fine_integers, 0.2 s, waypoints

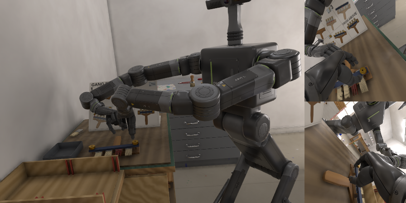R 469 -315 82, -1 48 -88, -72 61 34, 20, tips 15 22 124, 15 71 125, 6 43 74, -10 40 66, -21 39 60. L 453 -188 95, 0 0 -100, 41 91 0, 38, tips 15 -20 125, 24 -73 126, 6 -73 125, -10 -40 66, -22 -39 60. Base. Camera 822 660 473, -48 -84 -25, -85 52 -10
46913,-31546,8242,-11241,26503,6765,2037,1530,2202,12427,1490,7140,12509,641,4338,7437,-986,4003,6617,-2139,3923,5961,45281,-18822,9541,-6619,-30697,-50,3788,1516,-2026,12450,2382,-7293,12564,578,-7334,12533,-1000,-4031,6594,-2163,-3875,5992,0,0,0

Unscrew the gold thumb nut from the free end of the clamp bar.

46924,-31483,8270,-11245,26507,6748,2029,1519,2231,12425,1467,7155,12509,631,4276,7420,-1068,4014,6627,-2115,3924,5972,45322,-18800,8982,-6557,-30736,33,3773,1512,-1994,12447,2382,-7253,12564,581,-7328,12536,-1005,-3989,6618,-2129,-3848,6015,2,2,0
